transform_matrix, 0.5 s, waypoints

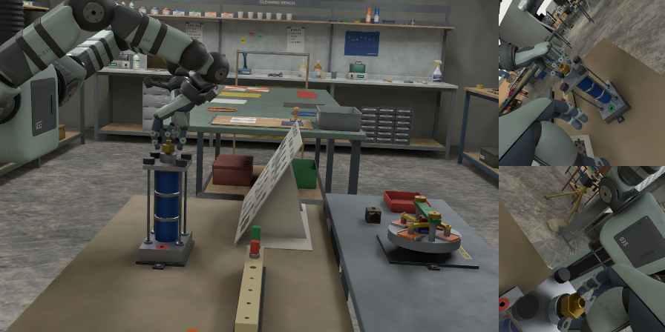R 433 -46 259, 0 0 -100, -99 -11 0, 23, tips 13 15 104, 13 64 105, 5 36 62, -8 34 55. L 412 174 251, 0 0 -100, -26 97 0, 52, tips 12 -7 105, 20 -71 105, 5 -71 105, -9 -34 55. Base. Camera 677 -1355 502, -4 98 -21, 100 5 4
right matrix: 0.110 -0.994 0.003 0.433 -0.994 -0.110 -0.002 -0.046 0.003 -0.003 -1.000 0.259; gripper: 0.023; thumb: 0.013 0.015 0.104; index: 0.013 0.064 0.105; middle: 0.005 0.036 0.062; ring: -0.008 0.034 0.055
left matrix: -0.966 -0.259 -0.001 0.412 -0.259 0.966 0.003 0.174 0.000 0.003 -1.000 0.251; gripper: 0.052; thumb: 0.012 -0.007 0.105; index: 0.020 -0.071 0.105; middle: 0.005 -0.071 0.105; ring: -0.009 -0.034 0.055
base: 0.000 0.000 0.000

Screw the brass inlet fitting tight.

right matrix: 0.129 -0.992 0.005 0.433 -0.992 -0.129 -0.003 -0.045 0.004 -0.004 -1.000 0.259; gripper: 0.000; thumb: 0.014 0.037 0.099; index: 0.015 0.042 0.100; middle: 0.005 0.036 0.060; ring: -0.008 0.034 0.053
left matrix: -0.966 -0.259 -0.001 0.412 -0.259 0.966 0.004 0.174 0.000 0.004 -1.000 0.251; thumb: 0.013 -0.007 0.105; index: 0.020 -0.072 0.105; middle: 0.005 -0.072 0.105
